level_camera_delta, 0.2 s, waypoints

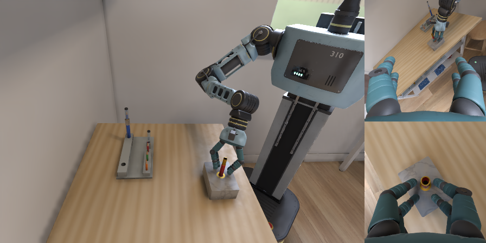R 175 478 457, -22 85 -48, -91 0 42, 30, tips 18 -23 131, 19 23 131, -19 20 131, -19 -20 131. L 475 231 311, -81 57 16, 46 43 78, 112, tips 19 66 131, 19 -66 131, -19 -66 131, -19 66 131. Base. Camera 551, 4 56 83, 100 -8 0

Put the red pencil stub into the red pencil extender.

R503495506500500500498t500501500i500499500m500501500r500499500 L500500500500500500500 B500500500
